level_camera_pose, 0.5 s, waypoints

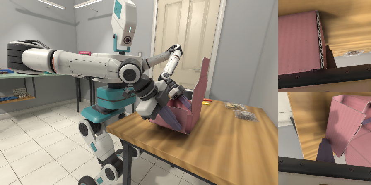R 144 221 421, 64 74 19, 46 -57 67, 0. L 324 259 687, 64 63 -44, 56 0 83, 9. Base. Camera 1090, 1 24 97, 100 -5 0
R536555355564574519546443567000 L581565422564563456556500583009 B500500500

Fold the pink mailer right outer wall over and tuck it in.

R543550365565574519546442567055 L582566422566561456556500583009
